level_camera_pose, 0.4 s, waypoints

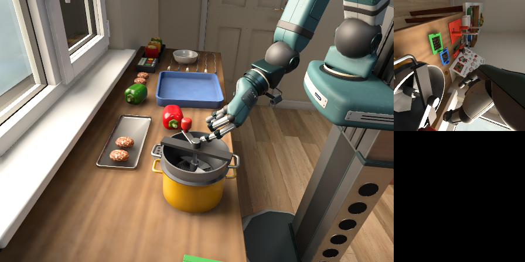R 52 351 540, -72 67 17, -19 4 -98, 42, tips 15 8 124, 16 87 125, 7 44 74. Base. Camera 583, 4 56 83, 100 -7 0
R513588385428567517481504402042t500500500i500500500m500500500 B500500500

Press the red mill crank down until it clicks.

R518574378427567512488504401047t500496500i500503500
